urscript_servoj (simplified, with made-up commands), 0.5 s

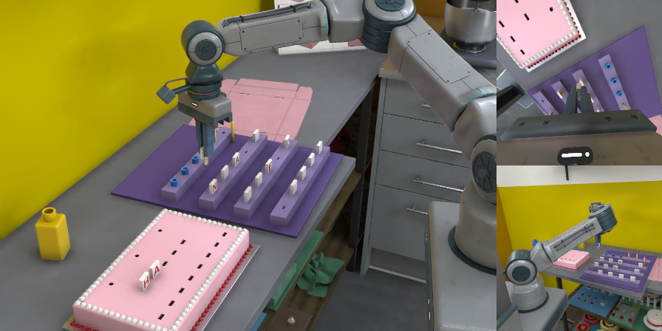R joints -123 -69 -99 86 -68 84 -30, 615 -160 146, 0 0 -100, 82 -57 0, 7. Torso joints 463. Base. Camera 295 994 804, 17 -85 -50, -98 -20 0
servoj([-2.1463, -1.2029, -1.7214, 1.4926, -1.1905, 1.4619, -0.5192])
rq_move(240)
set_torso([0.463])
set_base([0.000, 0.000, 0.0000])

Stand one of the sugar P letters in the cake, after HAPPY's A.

servoj([-2.1508, -1.2010, -1.7216, 1.4936, -1.1899, 1.4625, -0.5143])
rq_move(246)
set_base([0.000, 0.000, 0.2504])
